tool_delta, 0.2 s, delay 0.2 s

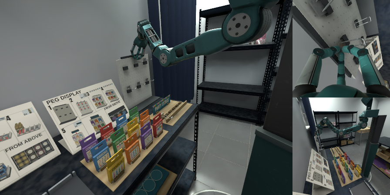R -82 82 1023, -40 86 31, -19 25 -95, 8, tips 0 -12 151, 10 6 151, -11 7 151. Base. Camera 462, -4 37 93, 99 11 0

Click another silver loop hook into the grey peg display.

R500499505500500500502t500499501i501501501m499500501 B500500500
